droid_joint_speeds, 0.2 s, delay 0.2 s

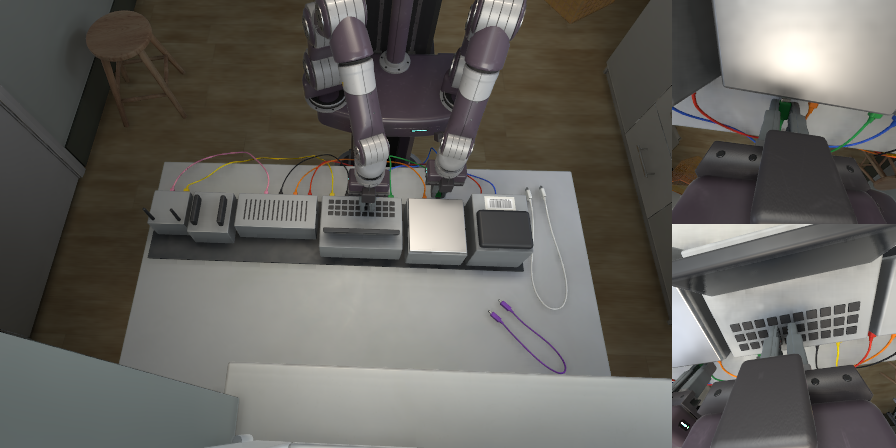R joints -21 8 23 110 -4 34 24, 392 -70 95, 11 0 -99, 0 -100 0, 13. L joints -14 3 30 123 0 25 14, 320 123 46, 0 0 -100, 0 -100 0, 15. Torso joints 623. Base. Camera 914 -104 1139, -41 -4 -91, -5 100 -2

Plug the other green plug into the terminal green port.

[0.00, 0.00, 0.00, 0.00, 0.00, 0.00, 0.00, 0.87, 0.02, 0.03, -0.01, -0.04, 0.00, 0.01, -0.02, 0.93, 0.000, 0.000, 0.000, 0.00]
